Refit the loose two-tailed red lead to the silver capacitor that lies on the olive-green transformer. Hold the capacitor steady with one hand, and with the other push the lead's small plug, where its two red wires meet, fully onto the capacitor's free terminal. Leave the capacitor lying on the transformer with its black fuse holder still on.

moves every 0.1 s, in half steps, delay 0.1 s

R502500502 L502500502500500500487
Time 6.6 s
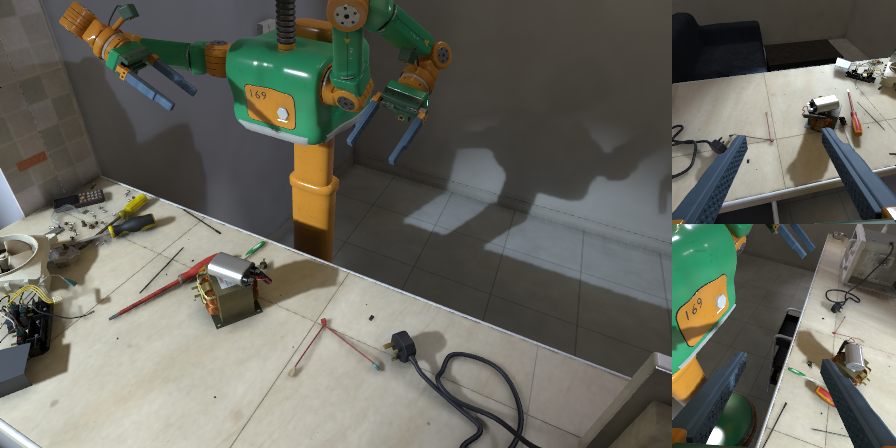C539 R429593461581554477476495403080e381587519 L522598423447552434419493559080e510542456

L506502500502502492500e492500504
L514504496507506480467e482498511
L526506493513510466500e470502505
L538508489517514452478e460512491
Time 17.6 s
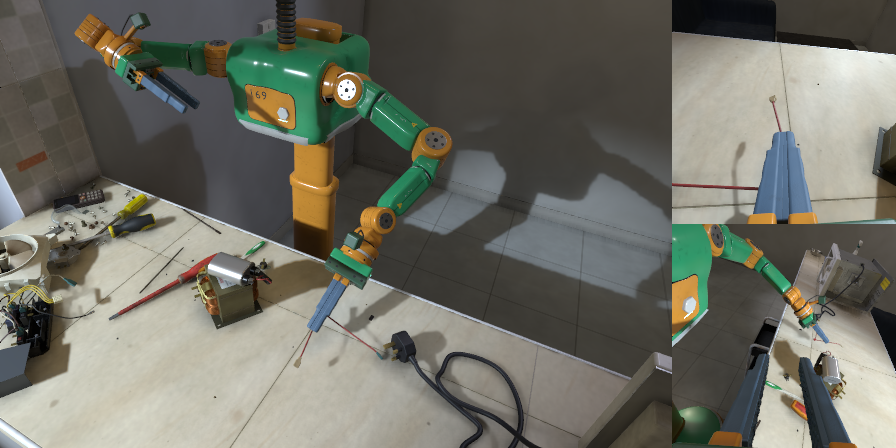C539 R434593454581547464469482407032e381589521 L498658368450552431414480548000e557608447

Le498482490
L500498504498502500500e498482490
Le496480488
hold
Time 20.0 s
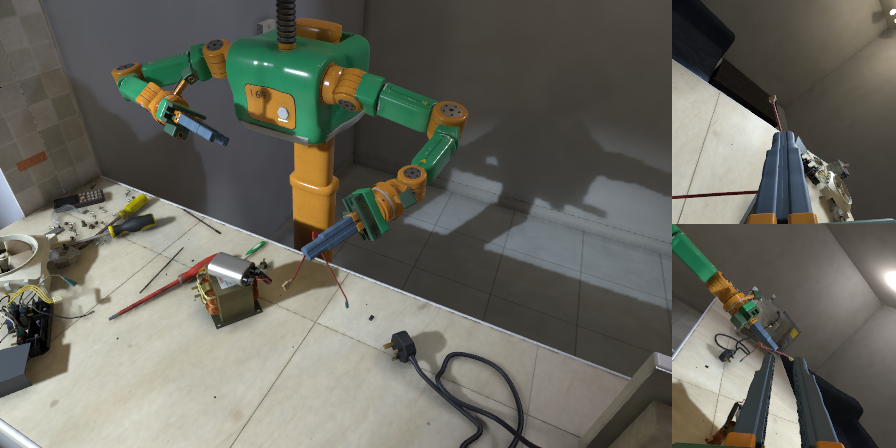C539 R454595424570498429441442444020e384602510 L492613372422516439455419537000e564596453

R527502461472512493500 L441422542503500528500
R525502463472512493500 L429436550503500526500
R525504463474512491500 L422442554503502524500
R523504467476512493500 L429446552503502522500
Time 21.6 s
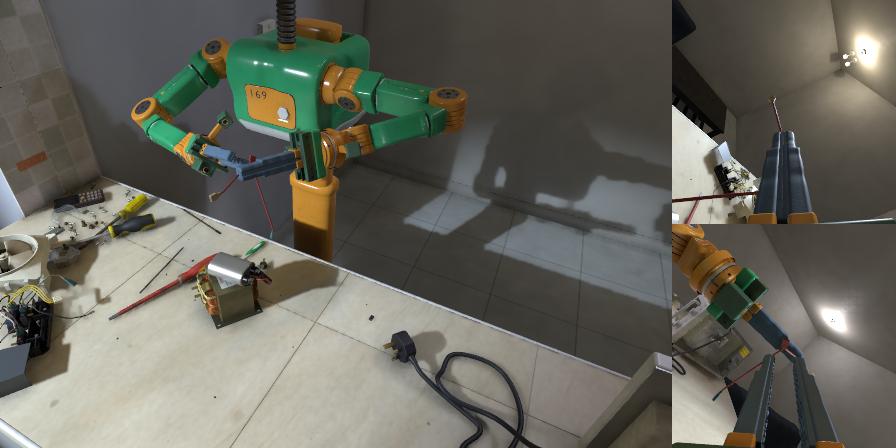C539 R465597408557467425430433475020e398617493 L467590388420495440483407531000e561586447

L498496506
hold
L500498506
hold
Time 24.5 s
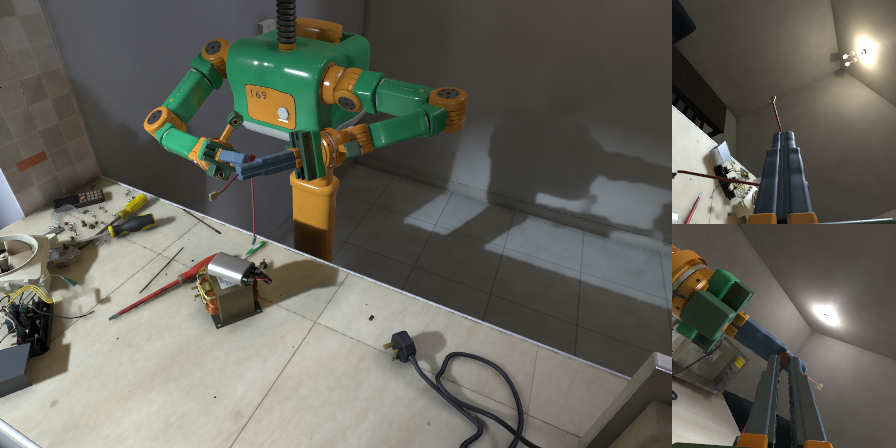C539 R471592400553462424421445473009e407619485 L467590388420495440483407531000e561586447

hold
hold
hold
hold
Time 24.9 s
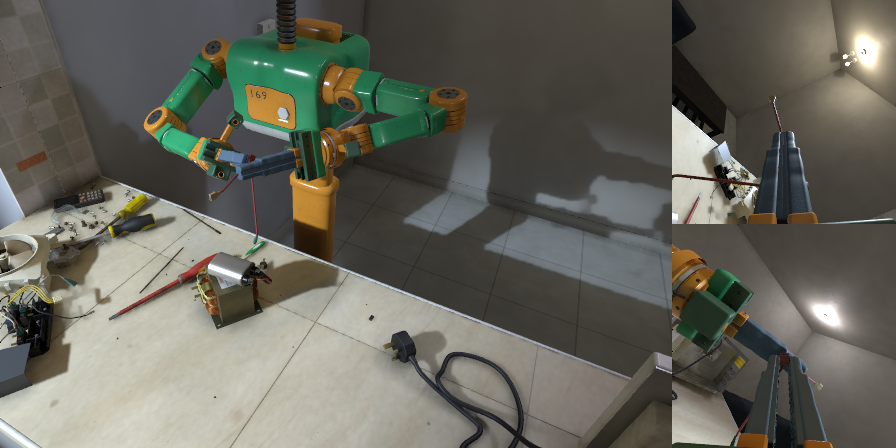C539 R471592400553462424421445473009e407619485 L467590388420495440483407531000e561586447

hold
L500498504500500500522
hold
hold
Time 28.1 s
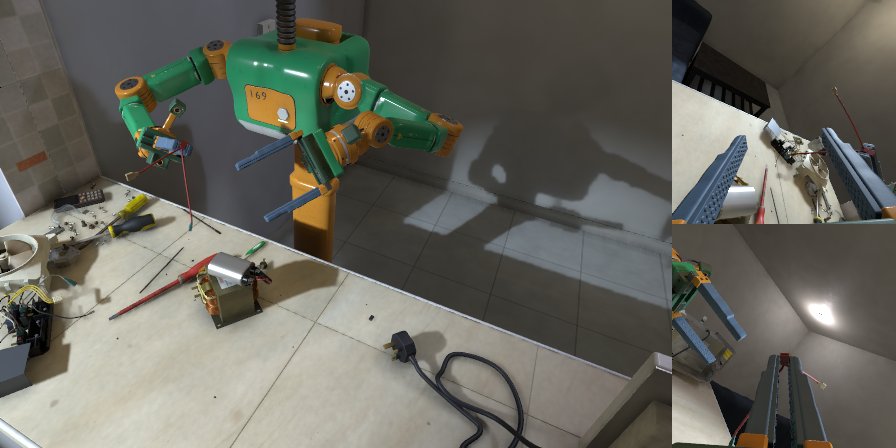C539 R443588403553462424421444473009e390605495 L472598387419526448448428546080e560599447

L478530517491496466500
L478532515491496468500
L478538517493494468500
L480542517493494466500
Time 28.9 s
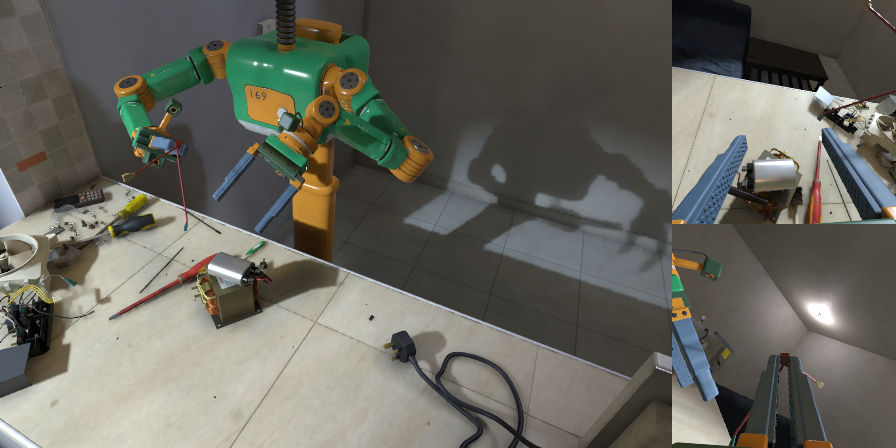C539 R441588403552462424421445474009e390605495 L464615393443553437418467546080e542607434

L481556519491494468500
L484554518491494470500
L486546516493494472500
L490532512497496480500
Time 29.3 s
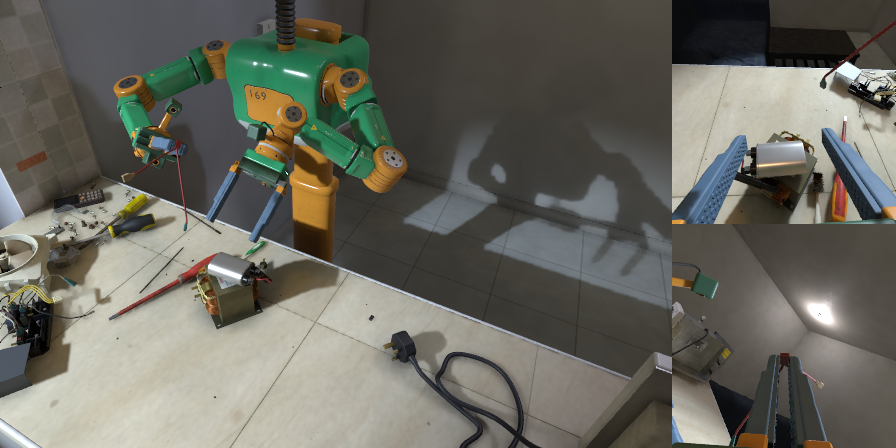C539 R441588403552462424421445474009e390605495 L460626396460560431411490544080e529611430

L496520508498498488500
hold
L502500504
hold
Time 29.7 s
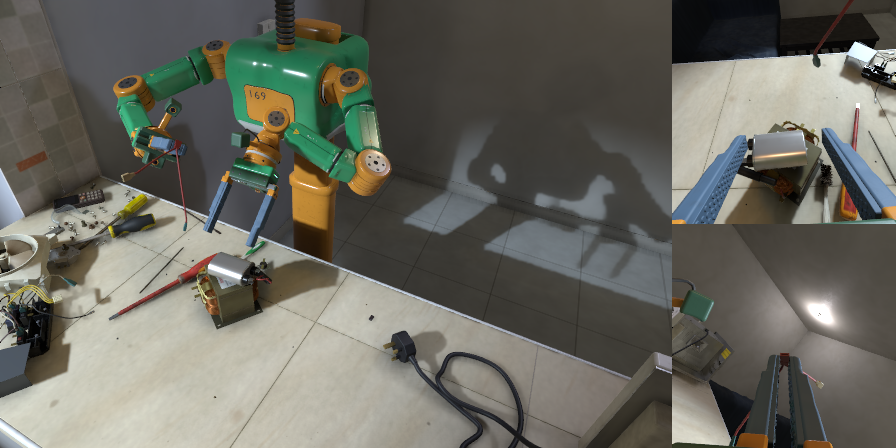C539 R441588403552461424421445474009e390605495 L459631397468563429409500542080e524612430

hold
L500500502
hold
R502500502 L500502500
hold
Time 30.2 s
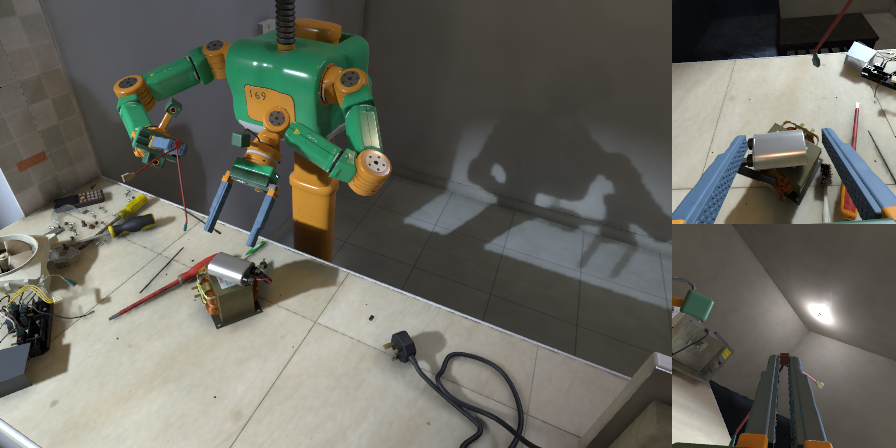C539 R441588403552462424421445474009e390605495 L459631397467563429409500542080e524612430

hold
hold
L502500502
L502506500498500502500
L504514498496500502500
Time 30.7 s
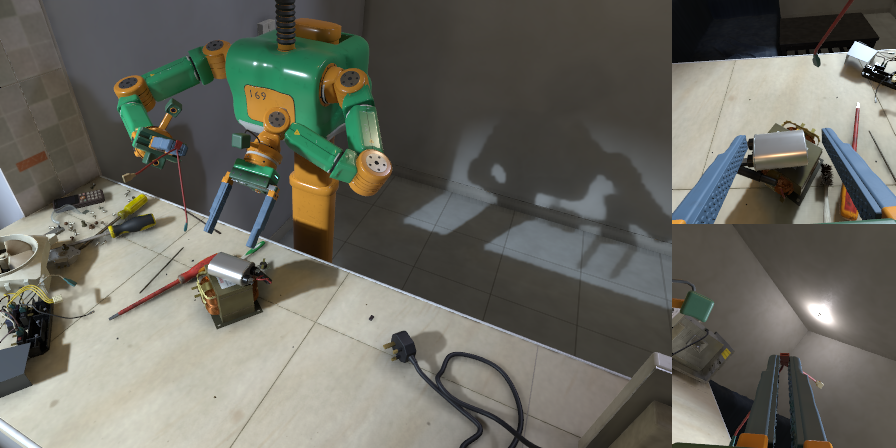C539 R441588403552462424421445474009e390605495 L459632397467563429409500542080e524613430

L506524496494500502500
L508530492492498504500
L506534492492498504500
L502532494
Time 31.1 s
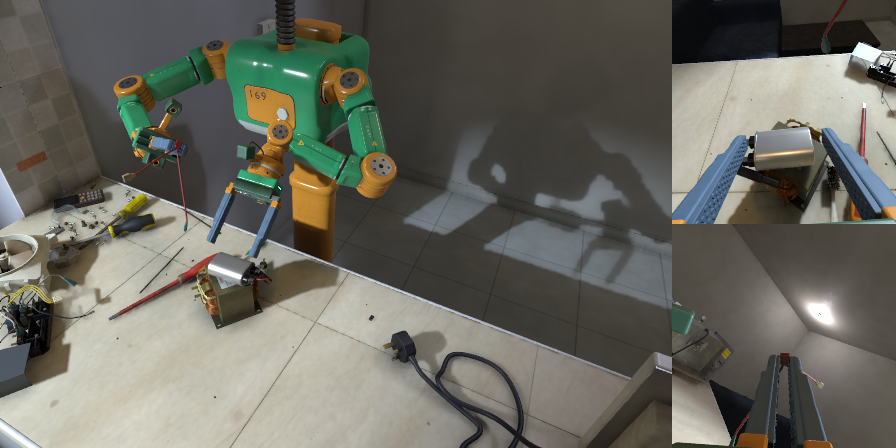C539 R441588403552462424421445474009e390605495 L460637395467558426409500541080e527615431

L500524498
L498516500
L500508500
L500502502
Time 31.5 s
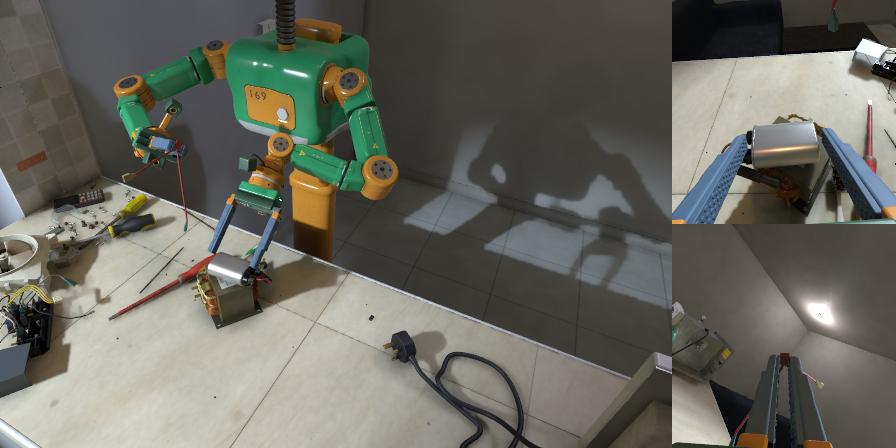C539 R441588403552462424421445474009e390605495 L460642394467557425409500541080e529617433

hold
L500498502500500500460
L500498502500500500460
L500500502500500500460
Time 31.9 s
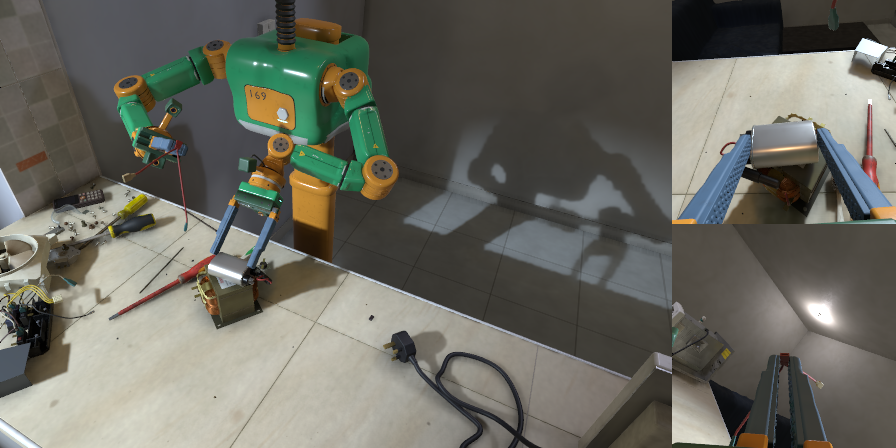C539 R441588403552461424421445474009e390605495 L460642394467558425409500541070e529617433

L500500502500500500490
L502500502500500500490
L502500502500500500490
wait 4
L502480504
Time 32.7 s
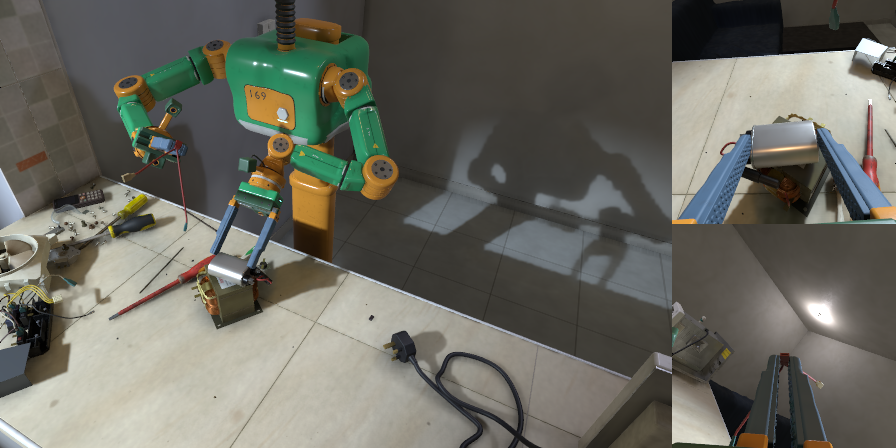C539 R441588403552461424421445474009e390605495 L460642394467557425409500541070e529617433

L504456506502502502500
L506434508502502508500
L510420510504504512500
R502498504 L514424516509506518500
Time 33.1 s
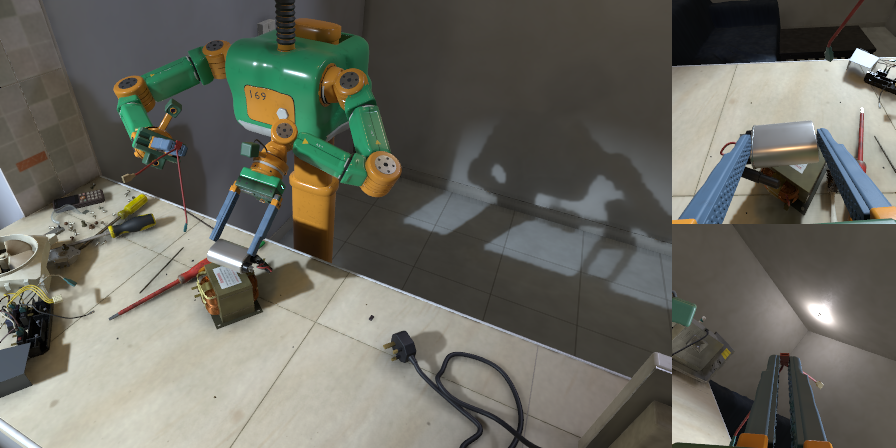C539 R441588403552461424421445474009e390605495 L461632395464558427409496542070e529614432

L515432520513510524500
L517438520515510528500
L519440519515510530500
L519440521517510530500
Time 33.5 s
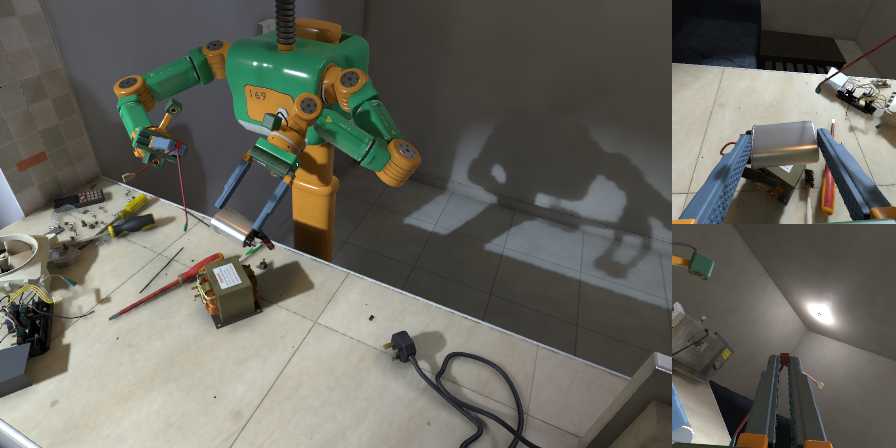C539 R442588403553461424421445473009e390605495 L464618399449557436415476547070e537607432

L517442522517510530500
L517440522517510530500e553478531
R502500504 L517438522515512530500
R510504502504498496500 L519440523515512530500
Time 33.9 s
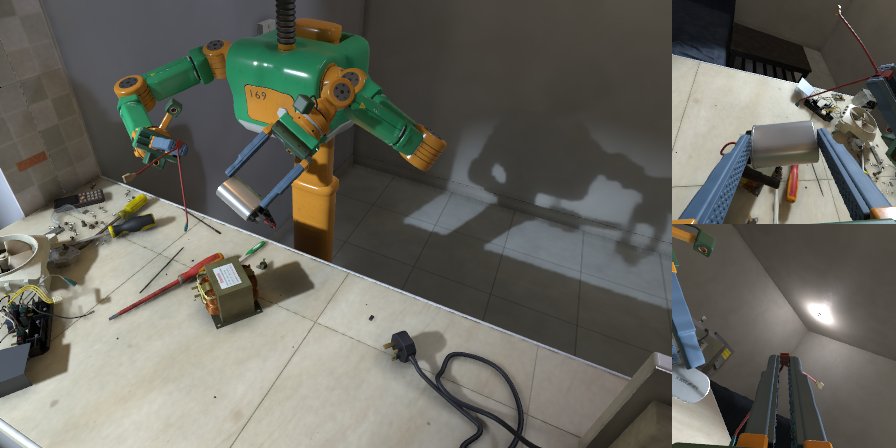C539 R442588403552461424421445474009e390605495 L468606403433552448426453548070e550602437

R520510503508492494500 L521438523517510530500
R532516501512488490500e504498494 L521438521517508530500e539474541
R538520499514484486500 L517438520515510530500e511514518
R542524497516482484500 L517440520515510528500
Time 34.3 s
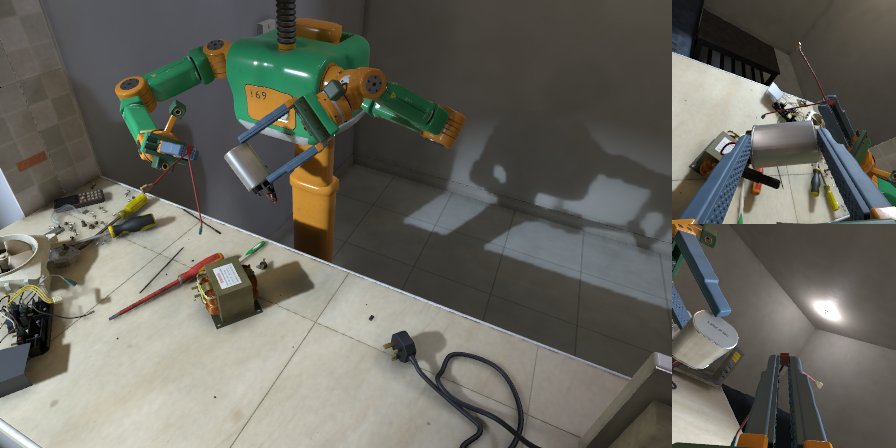C539 R446590402555463425420449467009e391605493 L471595407421544458440435547070e560594446

R544524495516482484500 L517444518513510528500
R546524497516484484500 L514458514511508522500
R546524499516482484500 L510472512508504514500
R544524499518482485500 L504484510504502508500
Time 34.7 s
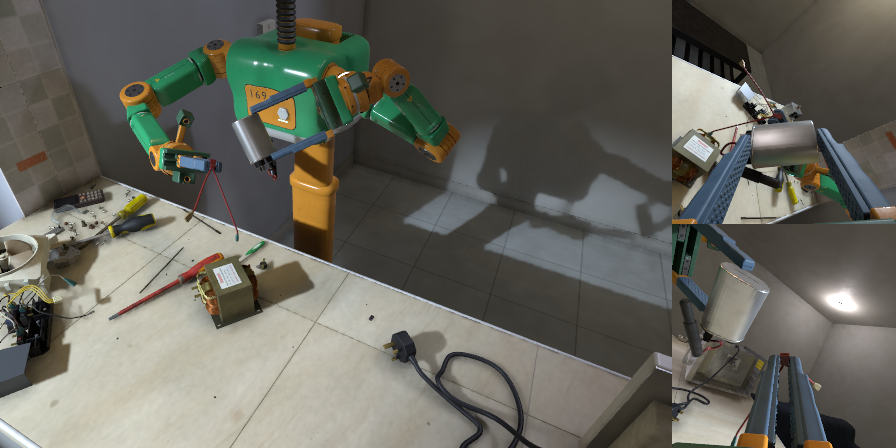C539 R456596401560465428420466450009e395606488 L475583410410531468457420543070e559602446

R544522501518482487500
R544522499516482486500 L500498504
R544524499516482484500
R542524499516484484500
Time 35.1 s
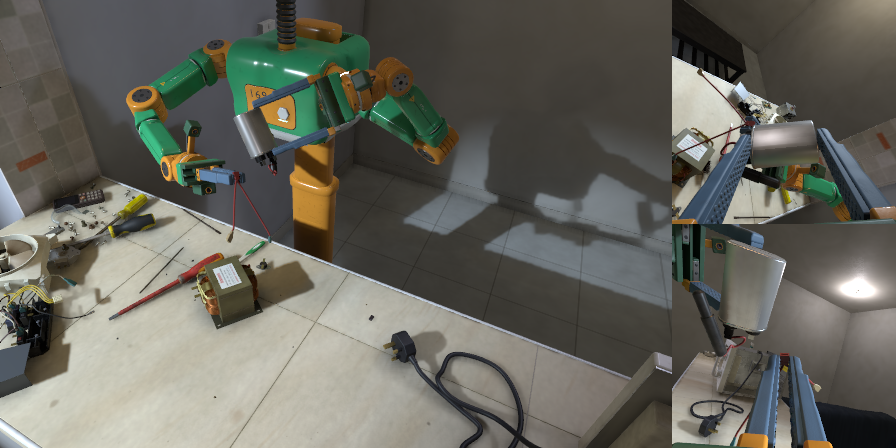C539 R465600400565467432424479438009e400606483 L475582411410529469459419542070e558603446

R540520499516484486500
R530514501512488490500
R520510503508492494500
hold
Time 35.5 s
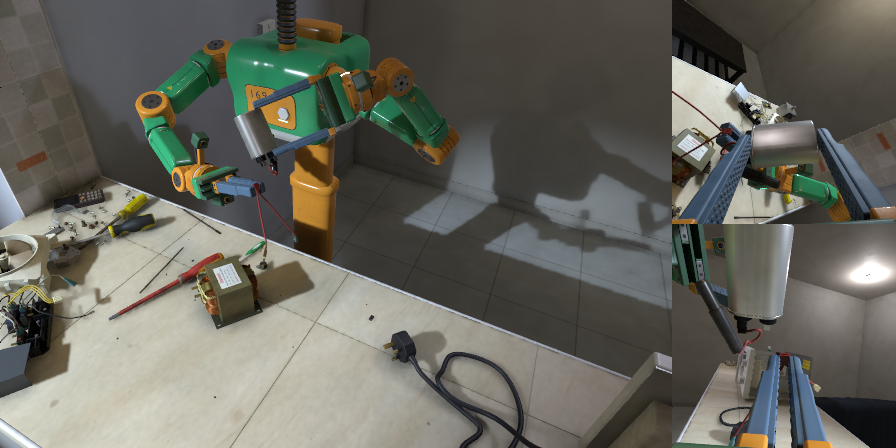C539 R473605399569467436431495428009e406607479 L475582410410529469459419542070e558603446

hold
R498498504500500500500
hold
R500500504
hold
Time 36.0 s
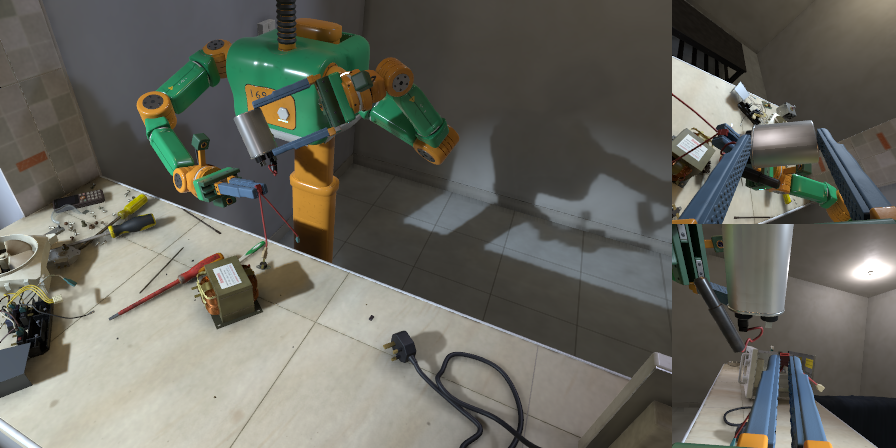C539 R474605399570468436431496427009e407607478 L475582411410529469459419542070e558603446

L498498504
L498498506
L498498506
hold
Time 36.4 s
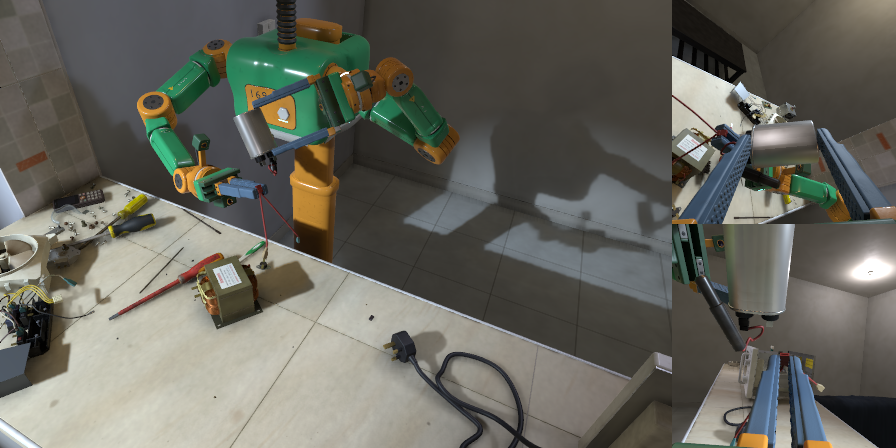C539 R474605399570468436431496427009e407607478 L475582411410529469459419542070e558603446

hold
R502494510
R504490514
R503484520
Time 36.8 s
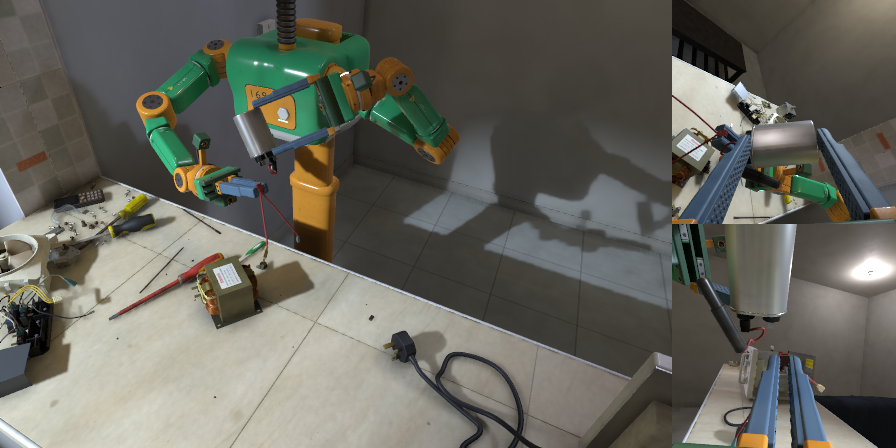C539 R474605399570468436431496427009e407607478 L475582411410529469459419542070e558603446

R505480524498500502500
R503482522496500506500
R503482518494500506500
R500486512494502506500
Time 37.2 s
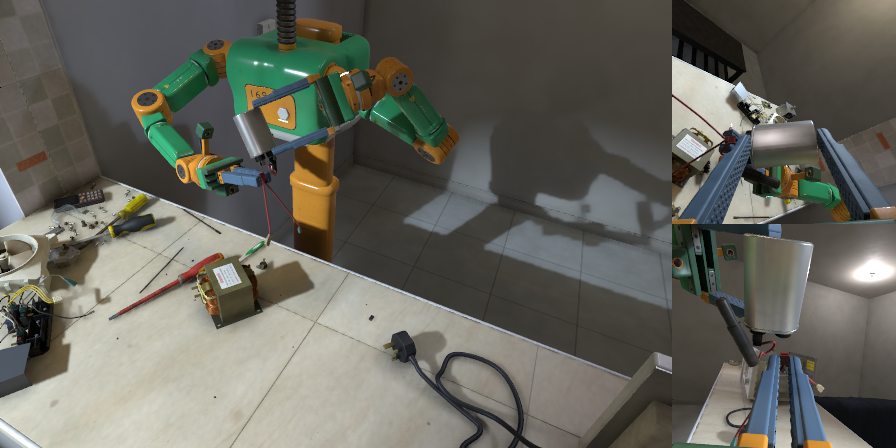C539 R475602402570468436431494428009e404607480 L475582411410529469459419542070e558603446

R500488508494502504500
hold
hold
hold
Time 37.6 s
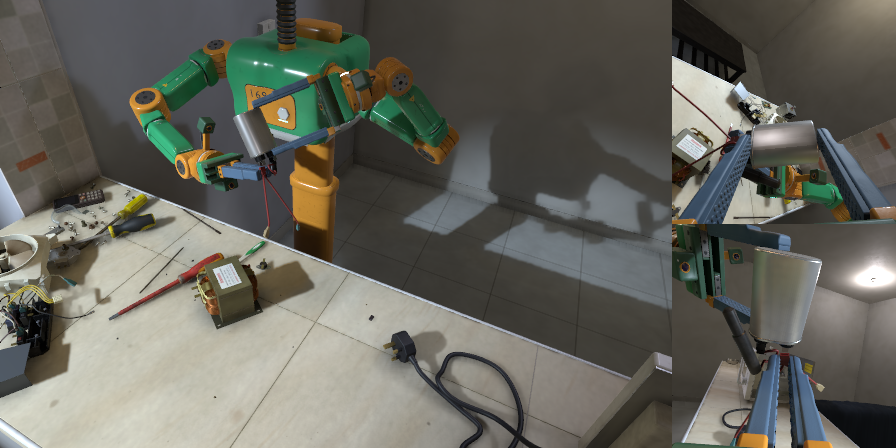C539 R475600403570468436431489429009e403606481 L475582411410529469459419542070e558603446

hold
hold
hold
R498498506
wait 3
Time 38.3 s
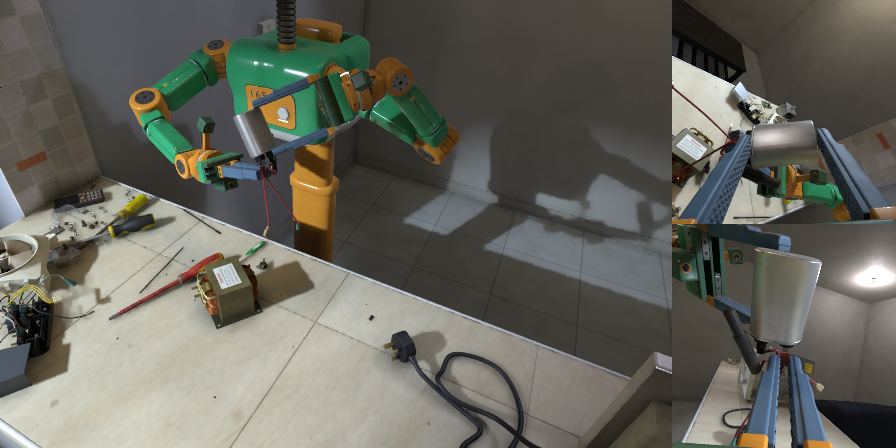C539 R475600404570468436431489429009e402606481 L475582411409529469459419542070e558603446

R500500502500500502500
R500498502500500504500
R500498502
hold
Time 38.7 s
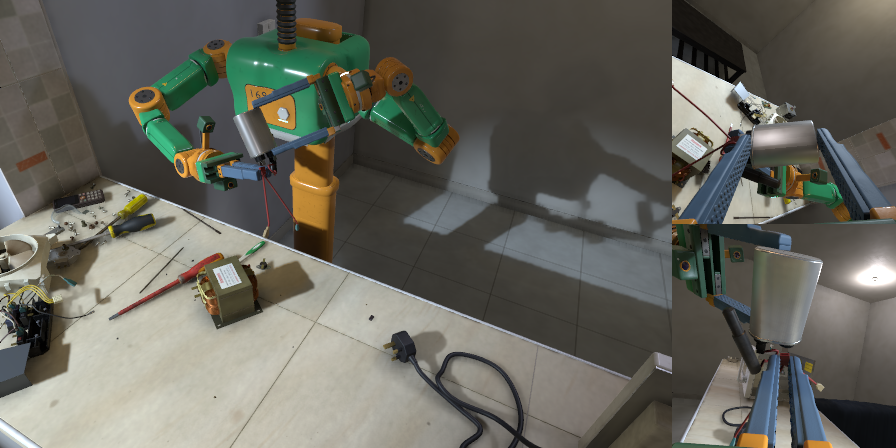C539 R475600403571470436431488429009e402606481 L475582411410529469459419542070e558603446

R498496504
hold
hold
R500496504
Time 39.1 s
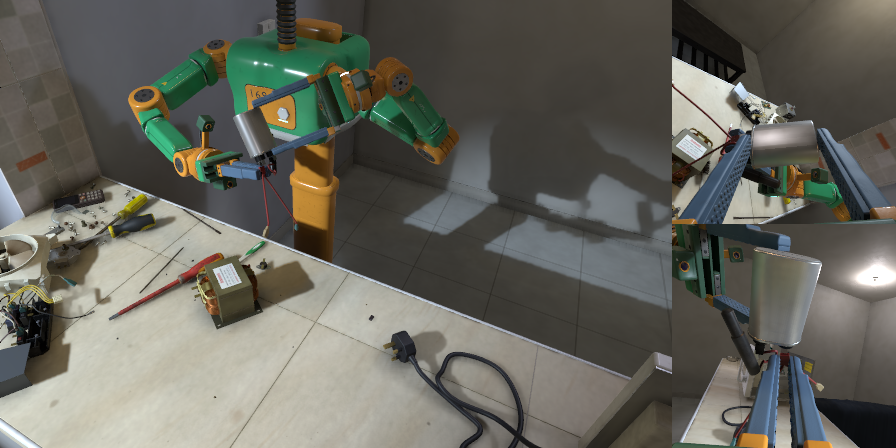C539 R475599403571470436431488429009e402605481 L475582411409529469459419542070e558603446

hold
R502494504
hold
R502496502
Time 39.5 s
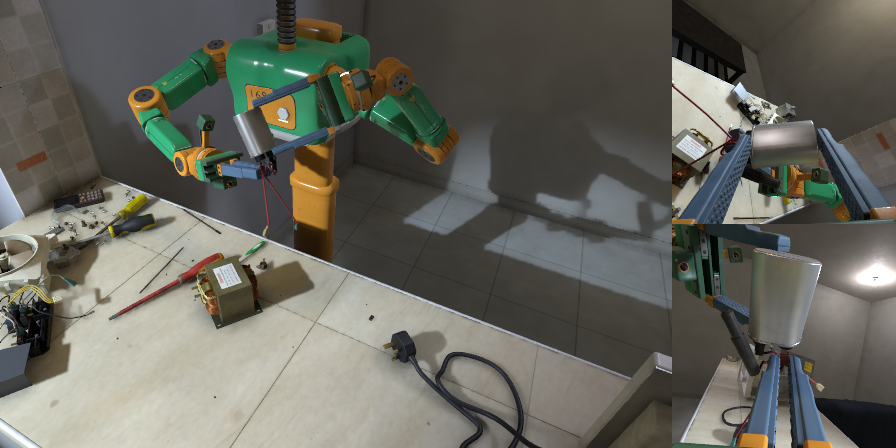C539 R475599403571470436431488429009e402605481 L475582411410529469459419542070e558603446

R502496502
hold
hold
R500496506
R500496508
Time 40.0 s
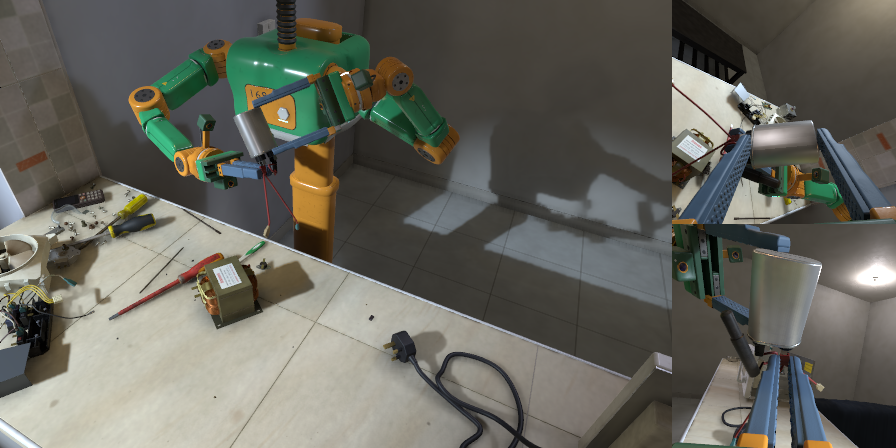C539 R476599403571470436431488429009e403605481 L475582411410529469459419543070e558603446

hold
R502498508
R502498508498498500500
R502498508
